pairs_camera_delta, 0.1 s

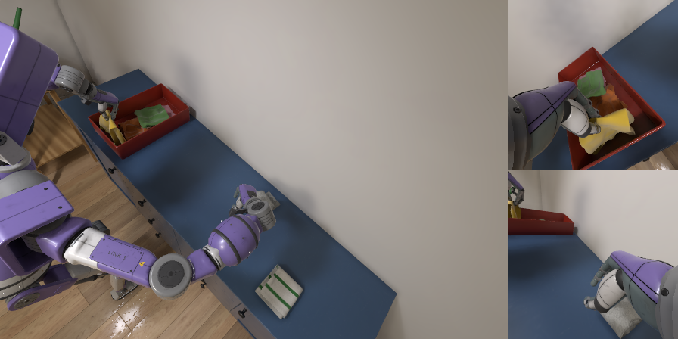R -71 118 939, -45 39 80, 6 -88 47, 13, tips 15 27 124, 15 67 125, 7 43 74, -10 40 66. L -602 -220 1048, -29 63 72, -62 45 -64, 0, tips 13 -34 125, 24 -49 125, 6 -49 127, -10 -43 56. Base. Camera 1000, 16 -53 -83

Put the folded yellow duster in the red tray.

R: position x=+0 y=+0 z=+0 grip=-1 thumb thumb_x=+0 thumb_y=-1 thumb_z=+0 index index_x=+0 index_y=+0 index_z=+0 middle middle_x=+0 middle_y=+0 middle_z=+0 ring ring_x=+0 ring_y=+0 ring_z=-1 | L: position x=-1 y=+4 z=+8 thumb thumb_x=+4 thumb_y=-21 thumb_z=-7 index index_x=-3 index_y=+8 index_z=-3 middle middle_x=-1 middle_y=+11 middle_z=-6 ring ring_x=+0 ring_y=+1 ring_z=+0 | base forward=+0 left=+0 turn_left=+0.0
